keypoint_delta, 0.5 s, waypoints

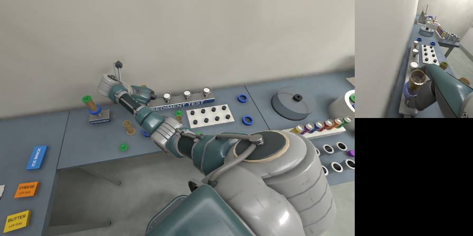R -159 610 516, 1 90 43, 100 1 -5, 46, tips 15 12 124, 24 71 126, 6 74 126, -10 42 57, -22 41 51. Base. Head -38 58. Camera 709, 0 85 53, 100 0 0

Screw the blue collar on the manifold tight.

R517500502463500472467501518t500498500i500502500m500501500r500499501l500500500 B500500500
